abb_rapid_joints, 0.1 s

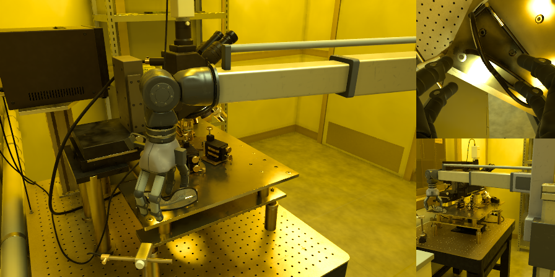R joints -75 255 264 -1 -89 132, 309 971 1021, 3 2 -100, 55 -84 0, 74, tips 18 -45 147, 18 45 147, -18 45 147, -18 -45 147. Torso joints 936. Camera -242 1179 1406, 80 -46 -38, -51 -86 -1
MoveAbsJ [-75.4,254.6,264.3,-1.5,-88.6,132.1], vmax, fine, tool0;
g_MoveTo 73.5;
Set_thumb [18.4,-45.0,146.7];
Set_index [18.4,44.5,147.1];
Set_middle [-18.4,44.7,146.6];
Set_ring [-18.4,-44.8,146.7];
Set_torso [936.4];

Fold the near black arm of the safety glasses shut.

MoveAbsJ [-75.4,255.3,265.0,-1.5,-88.6,131.3], vmax, fine, tool0;
Set_thumb [18.4,-44.7,146.7];
Set_index [18.4,44.9,147.1];
Set_middle [-18.4,44.6,146.6];
Set_ring [-18.4,-44.3,146.7];
